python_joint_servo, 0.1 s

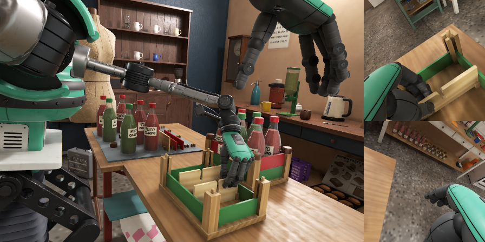R joints 69 118 -40 130 -87 73 -138, 354 -423 359, 0 1 -100, 94 -35 -1, 96, tips 15 -12 123, 21 106 124, 4 106 125, -13 107 122, -28 104 102. L joints 83 -7 -94 49 113 -58 -44, 468 -192 80, -16 4 -99, 4 100 3, 2, tips 16 -38 125, 24 -55 125, 6 -53 125, -10 -43 56, -22 -42 51. Torso joints 264. Base. Camera 78 -663 368, 45 87 -21, 89 -45 6
right.servo_j([1.206, 2.054, -0.693, 2.268, -1.524, 1.280, -2.403])
right.gripper.move(0.096)
right.move_thumb(0.015, -0.012, 0.123)
right.move_index(0.021, 0.106, 0.124)
right.move_middle(0.004, 0.106, 0.125)
right.move_ring(-0.013, 0.107, 0.122)
right.move_little(-0.028, 0.104, 0.102)
left.servo_j([1.445, -0.116, -1.644, 0.853, 1.980, -1.009, -0.775])
left.gripper.move(0.002)
left.move_thumb(0.016, -0.038, 0.125)
left.move_index(0.024, -0.055, 0.125)
left.move_middle(0.006, -0.053, 0.125)
left.move_ring(-0.010, -0.043, 0.056)
left.move_little(-0.022, -0.042, 0.051)
torso.move(0.264)
base.move(0.000, 0.000, 0.000)

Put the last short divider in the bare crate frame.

right.servo_j([1.206, 2.053, -0.693, 2.267, -1.524, 1.280, -2.404])
left.servo_j([1.448, -0.116, -1.648, 0.857, 1.974, -1.004, -0.770])
left.gripper.move(0.003)
left.move_thumb(0.016, -0.036, 0.125)
left.move_index(0.024, -0.057, 0.125)
left.move_middle(0.006, -0.055, 0.125)
left.move_ring(-0.011, -0.042, 0.056)
left.move_little(-0.021, -0.041, 0.052)
